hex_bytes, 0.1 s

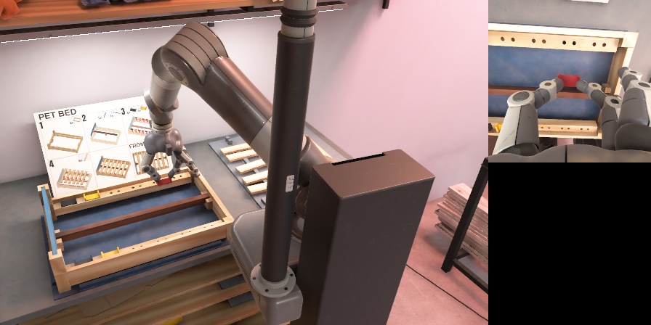R -231 782 1135, -6 99 10, 89 0 45, 23, tips 0 -24 175, 30 95 176, 0 23 177, -30 98 175. Base. Camera 919, 2 54 84, 100 -3 0

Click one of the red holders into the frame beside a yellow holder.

87D6EE806800800800F12800800800800800800800800800800800800800800800
